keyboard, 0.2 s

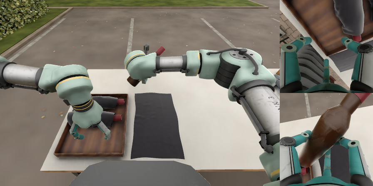R 34 397 551, 17 64 75, 77 39 -51, 50, tips 0 -51 146, 15 18 143, -19 16 143. L -167 452 250, -1 100 0, 0 0 100, 88, tips 0 52 147, 45 -26 146, -45 -26 147. Base. Head 0 45. Camera 1396, 0 71 70, 100 0 0

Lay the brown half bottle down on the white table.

R> d4 f3 s13 k4 e3 j3 x15 index 1 1 1 middle -1 -1 1
